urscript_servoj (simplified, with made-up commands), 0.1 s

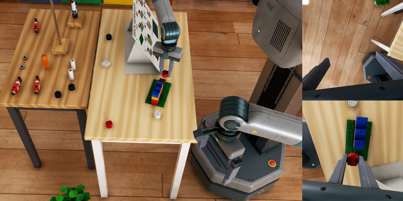R joints 73 52 -96 126 -110 81 33, 458 -239 125, 0 0 -100, 69 -72 0, 30. L joints 106 52 -95 91 100 -98 39, 634 369 403, 0 0 -100, 0 -100 0, 128. Torso joints 761. Base. Camera 1077 724 1365, -31 -53 -79, -89 44 5
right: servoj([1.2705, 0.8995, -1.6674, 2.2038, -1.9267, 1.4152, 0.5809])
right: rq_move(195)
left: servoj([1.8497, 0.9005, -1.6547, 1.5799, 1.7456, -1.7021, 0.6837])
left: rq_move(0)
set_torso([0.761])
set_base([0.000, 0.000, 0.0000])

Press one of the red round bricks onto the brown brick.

right: servoj([1.2053, 0.9608, -1.7034, 2.1730, -2.0041, 1.3438, 0.4611])
right: rq_move(255)
left: servoj([1.8489, 0.8994, -1.6552, 1.5774, 1.7447, -1.7019, 0.6822])
set_base([0.000, 0.000, -0.0004])
